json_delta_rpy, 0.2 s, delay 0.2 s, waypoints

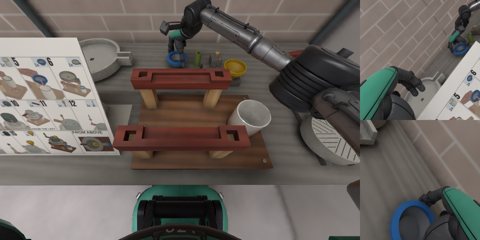R 744 14 33, 0 0 -100, 86 50 0, 96, tips 16 -12 123, 24 104 125, 6 98 125, -10 41 66, -22 39 59. L 433 380 298, 23 -10 -97, -88 41 -26, 50, tips 15 -14 124, 24 -79 126, 6 -79 126, -10 -40 66, -21 -39 59. Base. Head 0 42. Camera 221 0 384, 48 0 -88, 0 -100 0

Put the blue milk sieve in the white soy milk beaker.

{"right": {"position": {"x": -0.8, "y": -0.8, "z": 5.7}, "rotation": {"roll": -0.2, "pitch": 0.0, "yaw": 0.7}, "grip": 0.81, "thumb": {"thumb_x": -0.7, "thumb_y": 18.5, "thumb_z": 4.0}, "index": {"index_x": -1.0, "index_y": -10.4, "index_z": 1.8}, "middle": {"middle_x": -0.3, "middle_y": -12.5, "middle_z": -0.1}, "ring": {"ring_x": 0.0, "ring_y": 0.0, "ring_z": -5.0}, "little": {"little_x": 1.1, "little_y": 1.0, "little_z": -3.3}}, "left": {"position": {"x": 0.1, "y": -0.7, "z": -0.5}, "rotation": {"roll": 0.0, "pitch": 0.1, "yaw": -0.1}, "grip": 0.53, "thumb": {"thumb_x": -0.2, "thumb_y": -0.2, "thumb_z": 0.0}, "middle": {"middle_x": 0.0, "middle_y": 0.2, "middle_z": 0.0}, "ring": {"ring_x": -0.1, "ring_y": -0.2, "ring_z": -0.1}, "little": {"little_x": 0.3, "little_y": 0.0, "little_z": 0.0}}, "base": {"forward": -0.7, "left": -0.1, "turn_left": 0.0}, "head": {"pan": 0.2, "tilt": 0.0}}
